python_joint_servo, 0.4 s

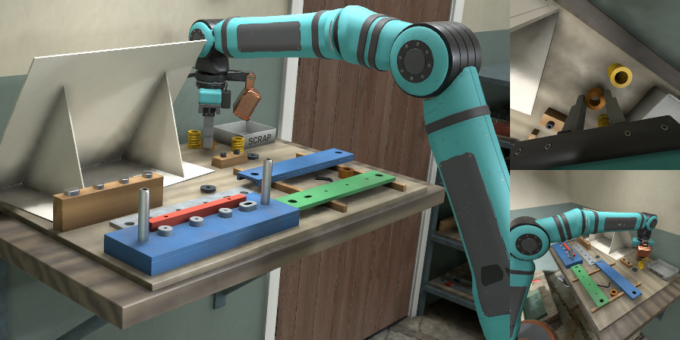R joints -21 24 75 0 81 132, 840 305 41, 0 0 -100, 94 -35 0, 31. Base. Camera -734 896 493, 87 -39 -29, -39 -92 7
arm.servo_j([-0.372, 0.422, 1.311, 0.001, 1.407, 2.303])
arm.gripper.move(0.031)
base.move(0.000, 0.000, 0.000)

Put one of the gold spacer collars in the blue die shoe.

arm.servo_j([-0.372, 0.425, 1.124, 0.001, 1.592, 2.303])
arm.gripper.move(0.021)
